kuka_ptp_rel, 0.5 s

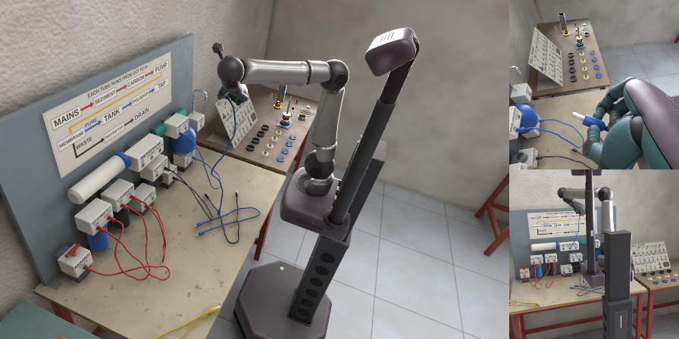R joints 3 8 44 81 132 -112 -18, 445 80 629, 55 -20 -81, -46 -88 -9, 0, tips 18 38 105, 18 59 108, 6 45 62, -10 44 55, -22 42 51. Torso joints 779. Base. Camera 44 1063 1161, 19 -76 -62, -93 -35 14

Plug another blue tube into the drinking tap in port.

; hold
